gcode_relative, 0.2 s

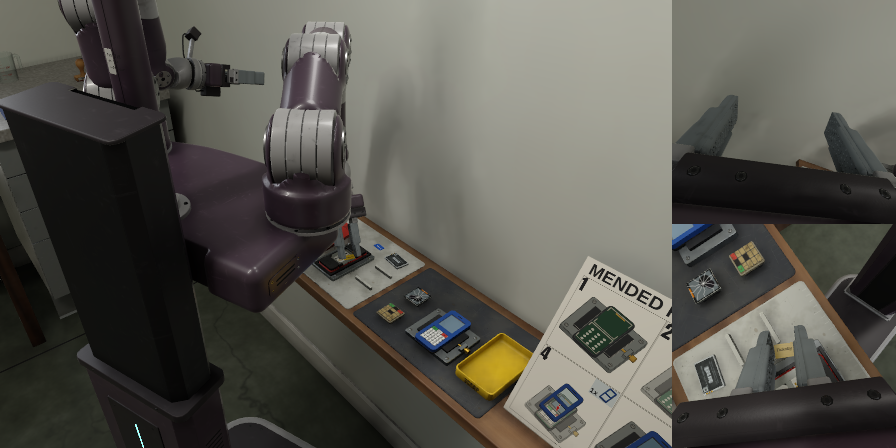R 321 -111 68, -41 -45 -79, -74 67 0, 24. L 461 256 350, 90 -32 -29, -25 -93 26, 94. Base. Camera -519 -596 821, 70 43 -57, 52 -85 0

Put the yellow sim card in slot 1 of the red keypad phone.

T1 G91 G1 X6.2 Y5.3 Z0.0 A-0.7 B0.6 C13.1 S14.2
T2 G91 G1 X0.0 Y0.3 Z-0.1
